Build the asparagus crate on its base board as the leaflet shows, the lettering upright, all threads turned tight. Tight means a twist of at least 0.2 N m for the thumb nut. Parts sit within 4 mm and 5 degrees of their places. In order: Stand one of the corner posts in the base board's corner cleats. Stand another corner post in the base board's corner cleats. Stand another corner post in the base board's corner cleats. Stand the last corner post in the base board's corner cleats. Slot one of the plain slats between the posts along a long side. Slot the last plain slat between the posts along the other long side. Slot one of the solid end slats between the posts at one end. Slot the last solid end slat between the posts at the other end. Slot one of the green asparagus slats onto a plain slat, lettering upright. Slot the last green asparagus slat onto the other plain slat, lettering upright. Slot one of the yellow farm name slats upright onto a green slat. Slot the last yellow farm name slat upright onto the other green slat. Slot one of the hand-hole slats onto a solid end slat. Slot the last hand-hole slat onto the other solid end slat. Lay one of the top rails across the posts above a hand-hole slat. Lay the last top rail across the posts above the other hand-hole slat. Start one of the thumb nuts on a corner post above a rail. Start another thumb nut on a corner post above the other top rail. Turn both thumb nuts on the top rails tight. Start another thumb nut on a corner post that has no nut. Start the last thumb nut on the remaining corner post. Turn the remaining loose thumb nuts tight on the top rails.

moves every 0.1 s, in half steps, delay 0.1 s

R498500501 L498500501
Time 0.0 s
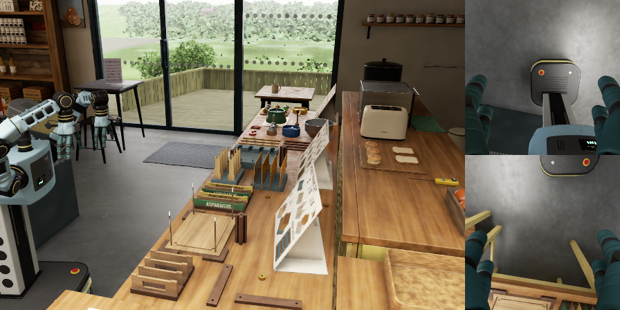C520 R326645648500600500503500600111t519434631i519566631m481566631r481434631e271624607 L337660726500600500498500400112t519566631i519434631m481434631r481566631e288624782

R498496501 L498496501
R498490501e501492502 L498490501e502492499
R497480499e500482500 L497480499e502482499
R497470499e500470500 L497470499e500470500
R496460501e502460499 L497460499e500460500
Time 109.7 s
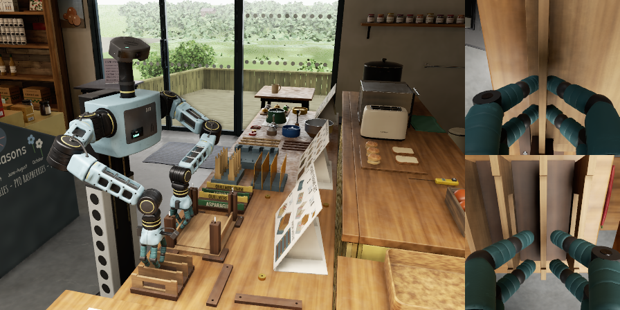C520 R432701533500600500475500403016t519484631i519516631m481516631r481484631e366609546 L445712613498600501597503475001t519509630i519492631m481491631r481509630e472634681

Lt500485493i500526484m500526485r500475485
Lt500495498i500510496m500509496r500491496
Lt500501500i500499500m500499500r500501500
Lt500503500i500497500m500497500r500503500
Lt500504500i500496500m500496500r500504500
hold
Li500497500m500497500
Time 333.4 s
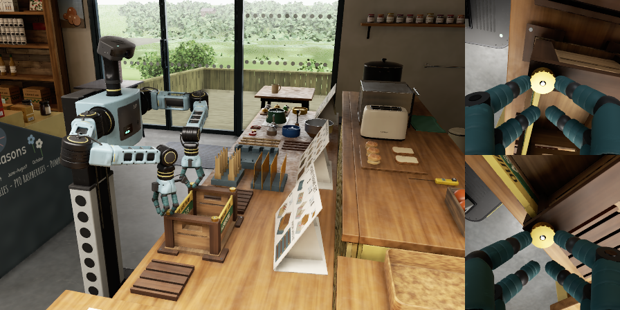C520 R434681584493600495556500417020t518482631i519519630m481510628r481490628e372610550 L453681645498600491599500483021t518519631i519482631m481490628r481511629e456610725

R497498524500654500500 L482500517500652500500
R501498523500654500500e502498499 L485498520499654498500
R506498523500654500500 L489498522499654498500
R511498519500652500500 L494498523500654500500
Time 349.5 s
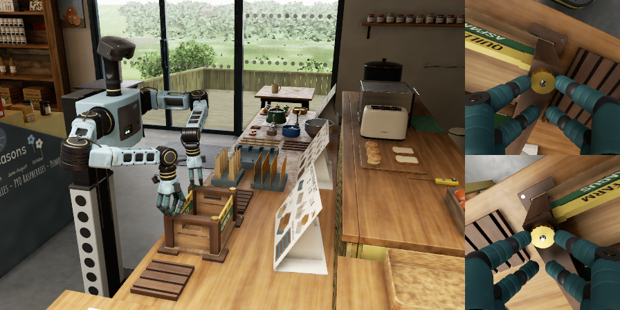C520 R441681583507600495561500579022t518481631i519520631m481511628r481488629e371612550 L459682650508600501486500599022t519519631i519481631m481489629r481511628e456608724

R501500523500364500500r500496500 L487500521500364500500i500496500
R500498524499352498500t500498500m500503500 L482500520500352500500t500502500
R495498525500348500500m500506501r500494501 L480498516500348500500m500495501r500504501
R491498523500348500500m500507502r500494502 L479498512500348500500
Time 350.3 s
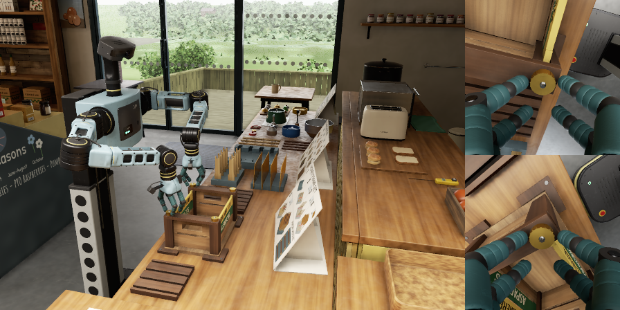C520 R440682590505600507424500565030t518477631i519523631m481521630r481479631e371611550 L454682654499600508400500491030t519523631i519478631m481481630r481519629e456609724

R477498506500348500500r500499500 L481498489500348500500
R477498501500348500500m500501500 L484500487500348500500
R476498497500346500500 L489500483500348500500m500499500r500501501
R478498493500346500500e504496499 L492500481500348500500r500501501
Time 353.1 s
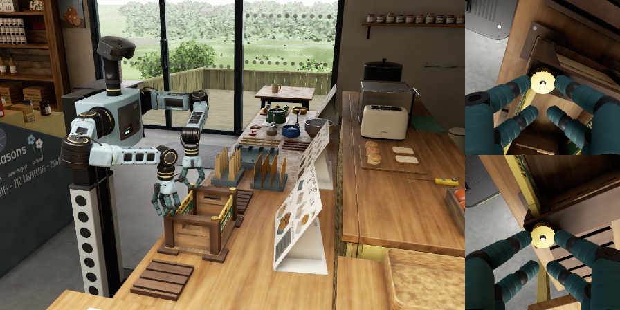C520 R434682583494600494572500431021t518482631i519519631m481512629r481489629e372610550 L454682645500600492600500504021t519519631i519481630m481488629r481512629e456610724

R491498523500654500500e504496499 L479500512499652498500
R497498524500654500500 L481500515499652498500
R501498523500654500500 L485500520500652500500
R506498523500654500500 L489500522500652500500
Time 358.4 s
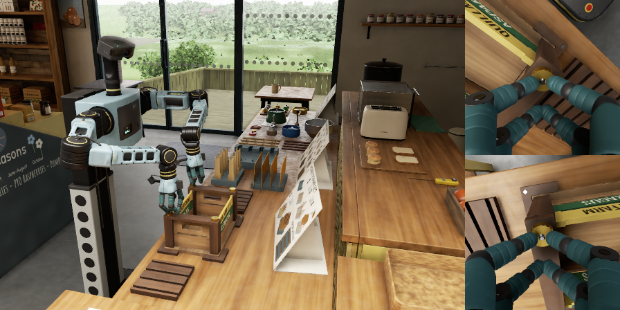C520 R441681585508600496542500591007t517488628i519511629m481506630r481496630e372611550 L458681651507600503463500593007t520512628i519488628m481495630r481505631e456608724

R499504498
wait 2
Lt499487495i500524487m500530480r500470479
Lt499496499i500511495m500512492r500487491
Lt499506502i500495501m500491499r500509498
Lt499510503i500489502m500483500r500518500
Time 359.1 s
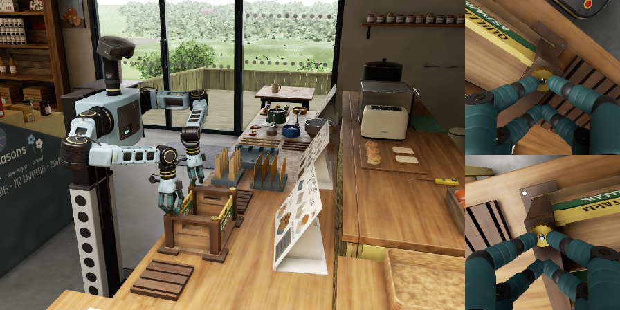C520 R441681584507600496546500589007t517488629i519511629m481506630r481496630e372611550 L458681651508600503467500594008t519512628i519488629m481495631r481505631e456608724

Lt499512504i500487503
Lt499514504i500486503
Lt499515504i500492502
Lt500516504i500499500
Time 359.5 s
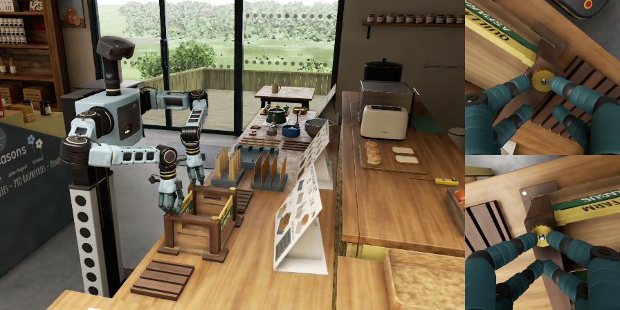C520 R441680584507600496546500589007t517488629i519512629m481506630r481496630e372611550 L458681650507600502467500594021t519514628i519478631m481480631r481521631e456608724

L499508506501494497500t500514503i500502500
R499504498499502498500 L498500504499482498500t500499500
L496498505500462500500t500494499
L496498508500444500500
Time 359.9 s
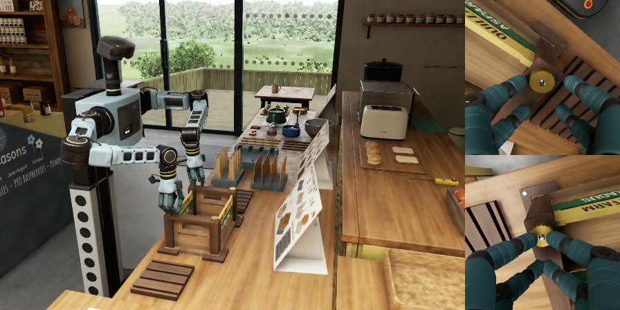C520 R441680584507600496546500589008t517487629i519512629m481506630r481496630e372611550 L458682651508600503464500593037t518530632i519476631m481478631r481523631e456608724

L494500509500436500500t500496499
L494500509500442500500
L494500506500456500500t500495500i500505500m500504500r500495500
hold
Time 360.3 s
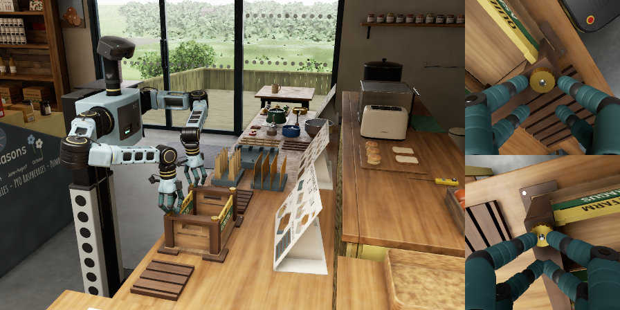C520 R441680584508600496546500589008t517487629i519512629m481506630r481496630e371611550 L457682652507600505437500577030t518523631i519477631m481478631r481523631e456609724

Lt500495500i500505500
Lt500495500i500501500m500504500r500495500
Lt501500500m500504501r500495500
Lr500495500
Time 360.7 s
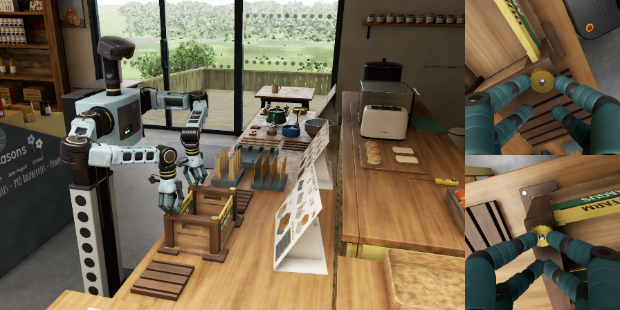C520 R441680584508600496546500589008t517487629i519512629m481506630r481496630e371611550 L457681653506600506429500570023t518519631i519480632m481482631r481518631e456609724

Lt500501499m500504500r500495500
Lm500505500r500495500
Lm500506500r500495500
Lm500505500r500495500
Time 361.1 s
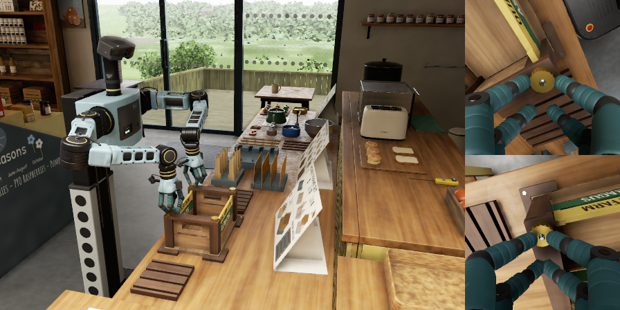C520 R441680584508600496546500589008t517487629i519512629m481506630r481496630e371611550 L457681653506600506429500570024t519520631i519480632m481486631r481512631e456609724

Lm500505500r500495500
Lm500506500r500495500
Lt500497499i500507498m500506498r500495498
Lt500488496i500521492m500518490r500483490
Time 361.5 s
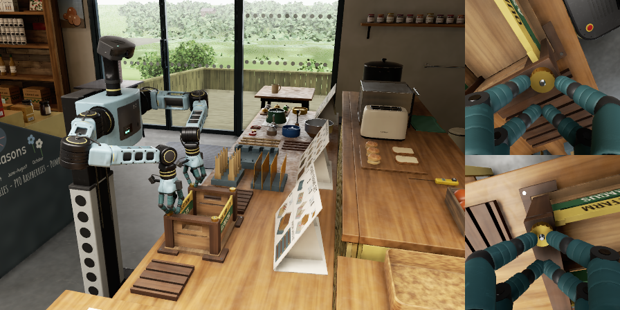C520 R441680584508600496546500589008t517487629i519512629m481506630r481496630e371611550 L457682653506600506429500570024t518520631i519480631m481492631r481507631e456609724

Lt500479491i500532483m500528480r500472480
Lt500477489i500535480m500531477r500469477
R499504498499510498500 L500500500500516500500i500535480
R498504497500526500500 L504500495500546500500
R496504493500542500500 L504506492500574500500t500485494i500525486m500529480r500471480
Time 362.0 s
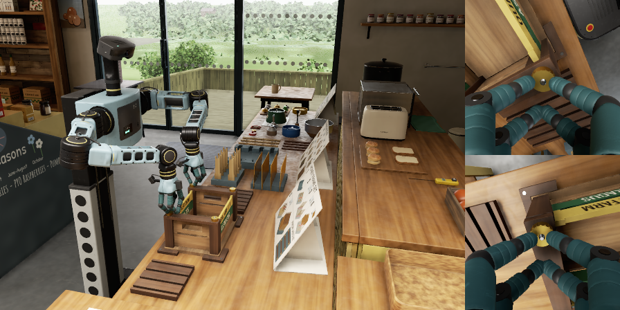C520 R441680584508600496547500588008t517487629i519512629m481506630r481496630e371611550 L457681653506600506430500571007t518512628i519489628m481495630r481504630e456608724

R496504493498552501500 L505506489500592500500t500484493i500527484m500530478r500470478
R496504493497546499500 L503506491502584499500
R497504495499530498500 L503506493502556499500
hold
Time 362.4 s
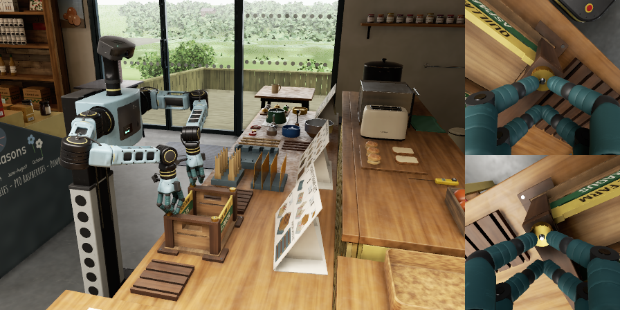C520 R441680584506600494566500575008t517487629i519512629m481506630r481496630e372611550 L458681651507600503465500594007t519512628i519489629m481495630r481504630e456608724

R498504497500508500500
hold
R499504498 L498506501
Ri500472483m500470479r500530478
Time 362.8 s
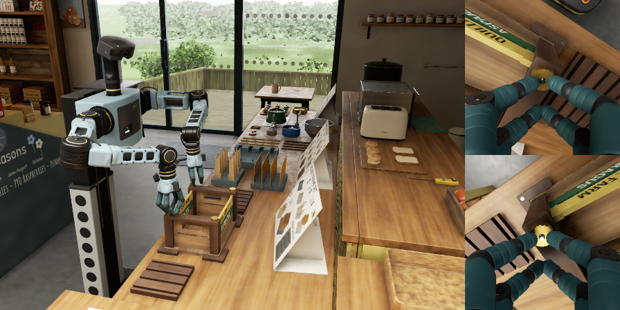C520 R441680583506600494570500571008t517487629i519512629m481506630r481496630e372611550 L458681651508600502476500597008t520512628i519489629m481495630r481504630e456608724

Rt501511495i500480489m500479486r500520486 Lt499490496i500520490m500520487r500480487
Rt501500500i500497498m500499497r500499497 Lt499501501i500503499m500500497r500500497
Rt501491502i500509502m500515501r500483501 Lt499509503i500490502m500485501r500516501
Rt501489502i500512502m500516501r500482501 Lt499511503i500488502m500483501r500518501
Rt501487503i500513503m500514502r500485502 Lt499512503i500486503r500515502
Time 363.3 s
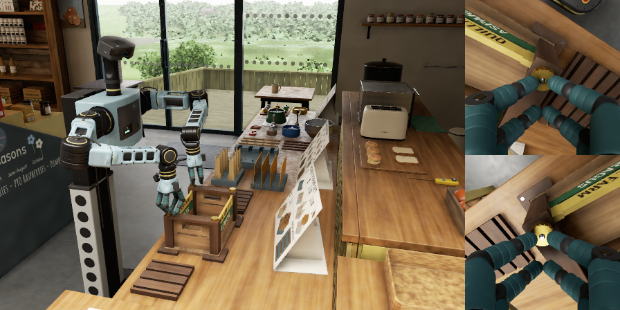C520 R441680583506600494571500571010t518486629i519513629m481511630r481489630e372611550 L458681650508600502476500597010t519513628i519488629m481489630r481511629e456608724

Rt501491502i500514503 Lt499513504i500486503m500492501
Rt501498501i500514504 Lt499514503i500495501
R501502502t500502500i500515504 L501502504t500510502i500501500
R499486498497496499500i500515503m500501500 L502484506499498498500t500499500
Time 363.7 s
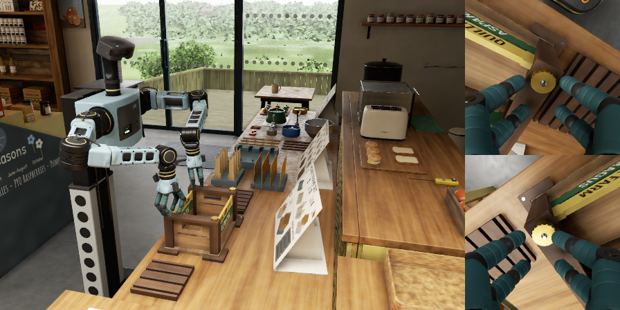C520 R441681583506600494571500571030t519475631i519522631m481522631r481478631e371611550 L458682650508600502477500597036t518527632i519475631m481478631r481522631e456608723

R496462491497484499500t500495500i500508500m500507500r500493500 L501462512499490498500t501503499i500495500m500492500r500508500
R489434469497456502500t500490500i500506499m500511500r500489500 L502438532497470499500t500505499i500491500m500489500r500511500
R482418449495428503500i500503499 L508420555494450499500
R481410433494408506500i500501499 L514412575494432499500t500503500
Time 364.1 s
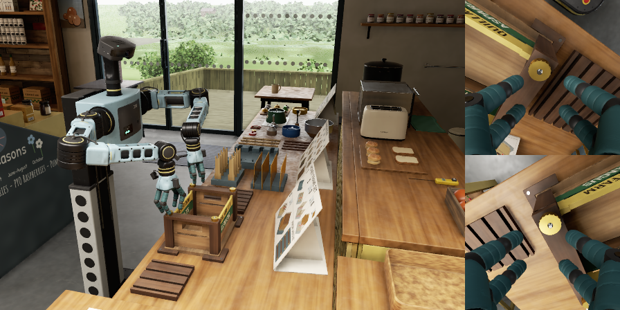C520 R440675580506600494561501580046t519470631i519533632m481528631r481471631e369610550 L459675653508600502468501595044t518531631i519471631m481471631r481529631e456606726

R481414429493400507500 L516412581494426499500e493452579
R483428436493412507500 L515428572496434501500
R486446451494434506500 L511446555497450499500
R490468471495460503500 L505468533498468501500
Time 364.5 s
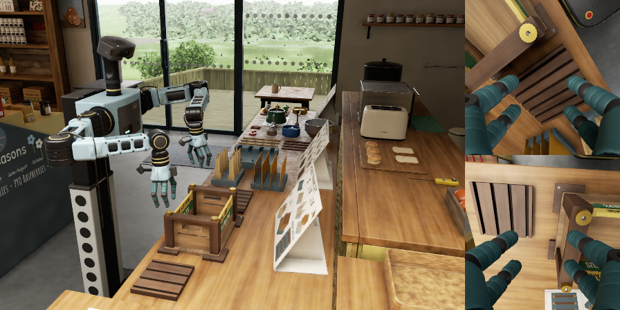C520 R437661569507600494513505599049t519467631i519533631m481532631r481467631e361608549 L462662665509600501436505576049t518533631i519468631m481467631r481533631e456599739

L502484518500484500500
hold
hold
R499498503500500500500
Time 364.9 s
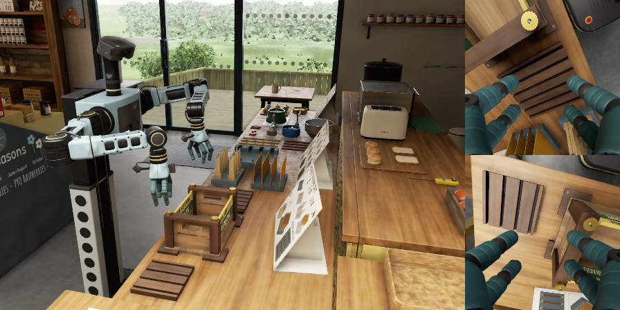C520 R437659566506600494501506600049t519467631i519533631m481532631r481467631e359607549 L462659667508600502428505569049t518533631i519468631m481467631r481533631e455597743

hold
hold
hold
hold
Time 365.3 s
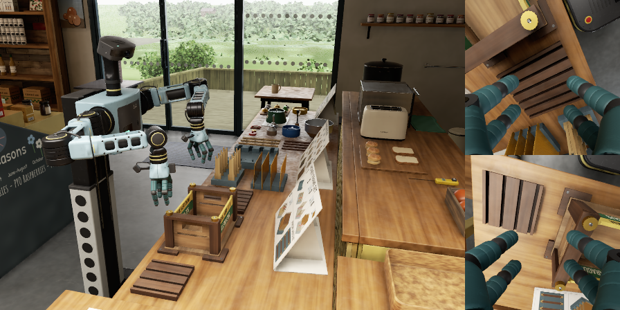C520 R437659566506600494501506600049t519467631i519533631m481532631r481467631e359607549 L462659667508600502428505569049t518533631i519468631m481467631r481533631e455597743

hold
hold
hold
hold
